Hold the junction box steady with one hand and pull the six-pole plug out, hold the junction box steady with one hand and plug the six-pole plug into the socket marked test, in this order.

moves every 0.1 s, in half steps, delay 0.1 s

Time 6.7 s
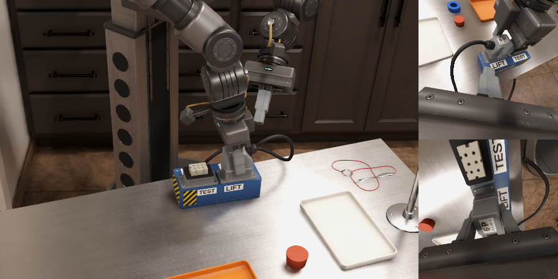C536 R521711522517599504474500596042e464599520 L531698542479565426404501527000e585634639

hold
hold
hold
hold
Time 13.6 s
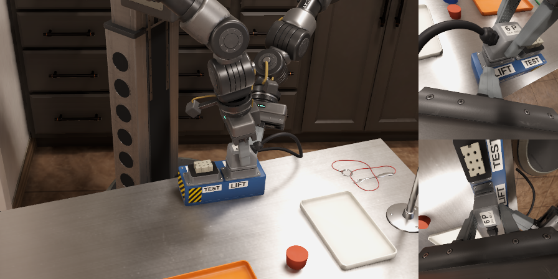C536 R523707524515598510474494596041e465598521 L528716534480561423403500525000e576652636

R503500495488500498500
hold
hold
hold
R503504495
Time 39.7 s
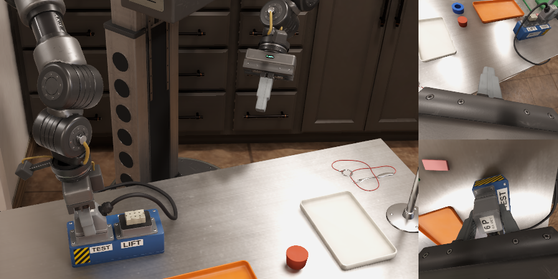C536 R450710472512599504474499597042e424609523 L533693548481564426403500525000e590633643

hold
R500496500
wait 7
R499498502500500500524
hold
hold
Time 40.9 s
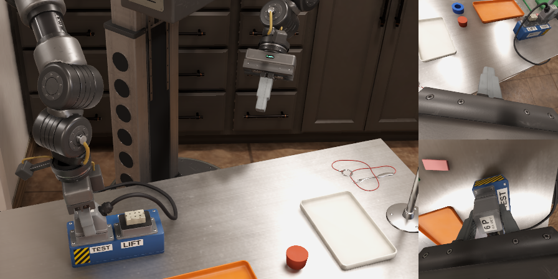C536 R450710472512599505474499597042e424609523 L533693548481564426403500525000e590633643

hold
hold
R502500501
R502496501
R500476500
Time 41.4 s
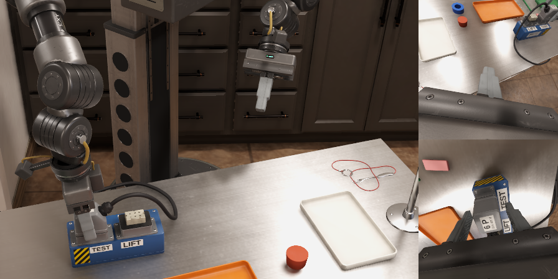C536 R450710472511599505474499597066e424609523 L533693548481564426403500525000e590633643

R499452502
R499424502
R500410500
R502412501
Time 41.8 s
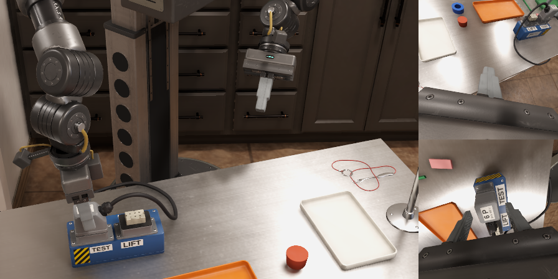C536 R450702472512599504474499597066e423604525 L532693548481564426403500525000e590633643

R501428503
R500446500
R500464500
hold
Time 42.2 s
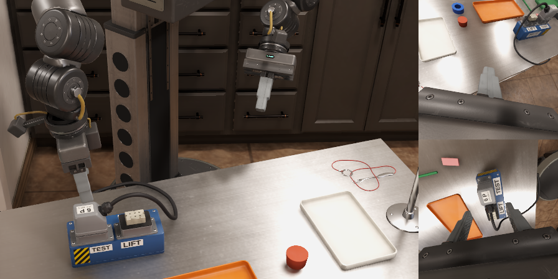C536 R450687472512599504474499597066e424595528 L533693548481564426403500525000e590633643

R499494502
hold
hold
hold
hold
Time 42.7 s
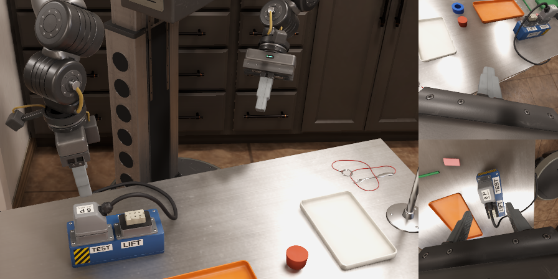C536 R450684472511599505474498597066e424594528 L532693548481564426403500525000e590633643

hold
R501498503
R500496504
hold
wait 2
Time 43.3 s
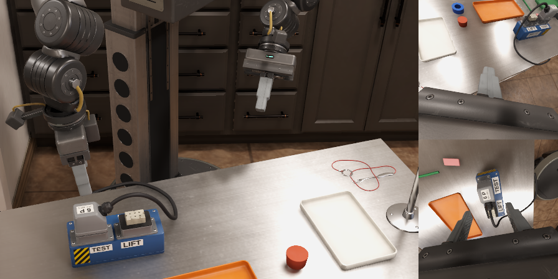C536 R450684473511599505474499597066e424593529 L532693548481564426403500525000e590633643

hold
hold
hold
hold
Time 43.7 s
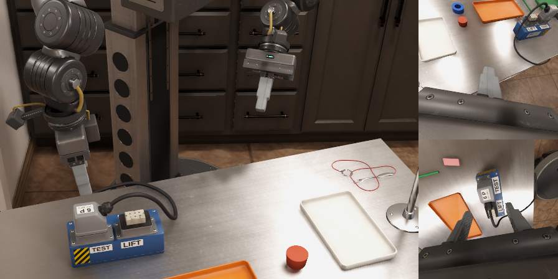C536 R450684473511599505474498597066e424593529 L533693548481564426403500525000e590633643

hold
hold
hold
hold
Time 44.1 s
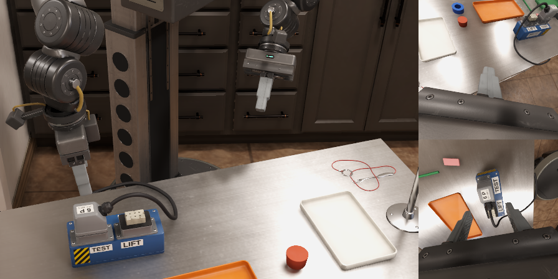C536 R450684473511599505474498597066e424593529 L533693548481564426403500525000e590633643

done
